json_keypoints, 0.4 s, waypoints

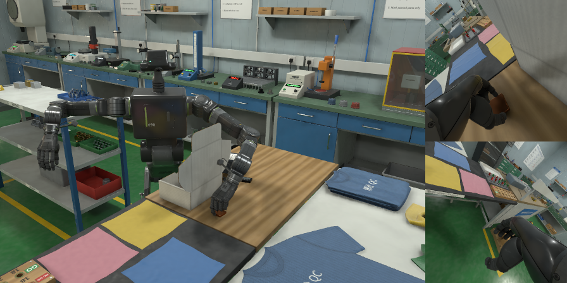R 374 -457 976, 9 0 -100, 100 5 9, 58, tips 15 10 124, 21 83 126, 4 83 125, -13 84 121, -27 86 109. L 578 271 836, -7 -6 -100, -68 73 1, 26, tips 16 -17 124, 15 -72 125, 6 -44 67, -10 -42 60, -22 -40 54. Base. Camera 1871 147 1659, -93 7 -36, 7 100 1
{"right": {"points": [363.3, -457.4, 1095.7, 334.8, -459.1, 972.8, 412.8, -455.4, 979.6], "thumb": [14.6, 9.8, 124.2], "index": [21.4, 83.1, 125.6], "middle": [4.3, 83.4, 125.0], "ring": [-12.9, 83.6, 121.4], "little": [-27.4, 85.7, 109.4]}, "left": {"points": [587.3, 277.9, 955.5, 562.6, 287.5, 836.2, 594.1, 253.5, 836.0], "thumb": [15.8, -16.7, 124.1], "index": [15.1, -71.8, 125.3], "middle": [6.5, -44.4, 67.1], "ring": [-10.0, -41.8, 59.6], "little": [-21.5, -39.9, 54.4]}, "base": [0.0, 0.0, 0.000]}

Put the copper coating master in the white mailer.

{"right": {"points": [363.2, -457.1, 1095.8, 334.6, -459.0, 972.8, 412.8, -455.3, 979.7], "thumb": [14.7, 9.3, 124.2], "index": [21.5, 82.9, 125.6], "middle": [3.5, 84.0, 125.5], "ring": [-12.8, 83.2, 121.4], "little": [-27.9, 85.7, 109.4]}, "left": {"points": [579.3, 271.4, 956.2, 568.6, 285.1, 836.5, 586.8, 259.8, 836.0], "thumb": [15.8, -22.8, 123.3], "index": [15.4, -65.9, 124.4], "middle": [6.4, -44.5, 66.7], "ring": [-10.3, -42.1, 58.8], "little": [-20.9, -40.4, 54.1]}}
